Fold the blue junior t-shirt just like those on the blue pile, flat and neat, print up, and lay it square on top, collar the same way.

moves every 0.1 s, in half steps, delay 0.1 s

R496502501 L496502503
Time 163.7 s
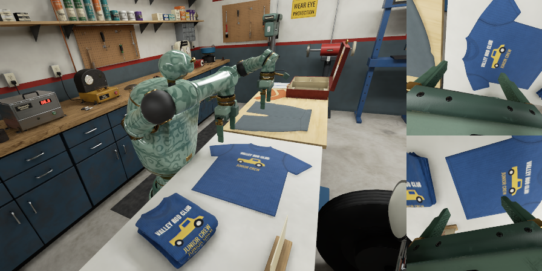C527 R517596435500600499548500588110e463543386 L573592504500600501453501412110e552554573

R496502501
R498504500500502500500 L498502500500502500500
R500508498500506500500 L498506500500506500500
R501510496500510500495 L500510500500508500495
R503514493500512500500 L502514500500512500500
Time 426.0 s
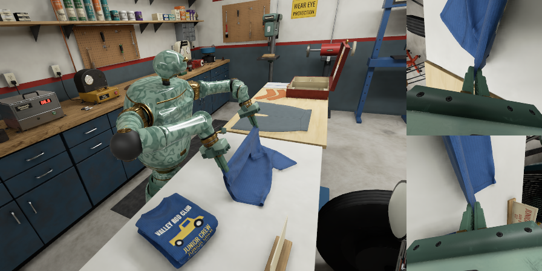C527 R512629419538590479579457457004e436569383 L564630515538590480420543543004e542585600

R460540523504502507500 L460540523503500505500
R460540523503500505500 L459540521503500505500
R461536520503498505500 L461536518503500505500
R463534520503500505500 L463534518503500505500
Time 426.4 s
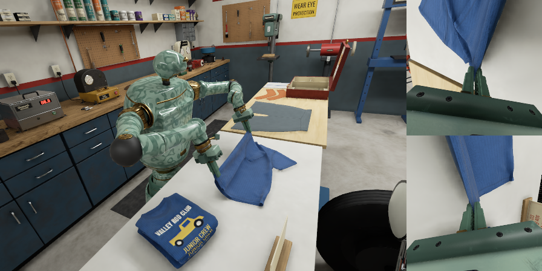C527 R504638424534592481581461455004e435573383 L556639520534592482419538544004e539588604

R467532519503500505500 L465532517503500505500
R469530517503500505500 L469528517503500505500
R471526516503500505500 L471526516503500505500
R471524516501500506500 L472524514503500505500
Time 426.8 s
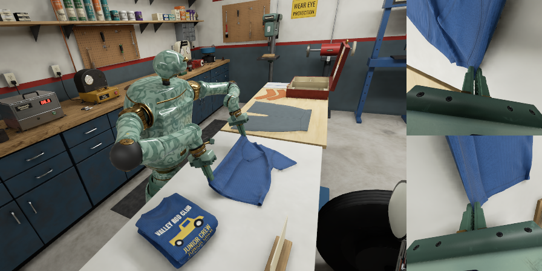C527 R497644427530594483582466455004e434577382 L549645523530594484417534544004e538591606

R475522515501500506500 L474522512
R476520513 L476518511500500502500
R478516513 L478516511
R480514512 L480514510
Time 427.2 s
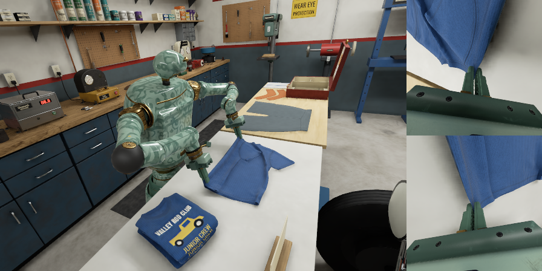C527 R492649430527595485583469454004e434579382 L544650526528595485416531545004e536592607

R482514512 L481514508
R486514509 L483512508
R488512509 L485510505
R488508509 L487510505
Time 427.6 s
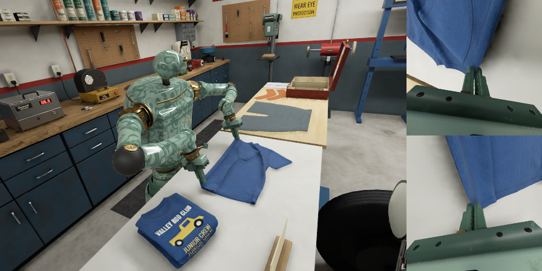C527 R488652432527595485583469454004e435581382 L540653528527595485416531545004e535594609

R487506507 L487508505
R491506506 L489506504
R493506506 L493504504
R495506503 L495504503
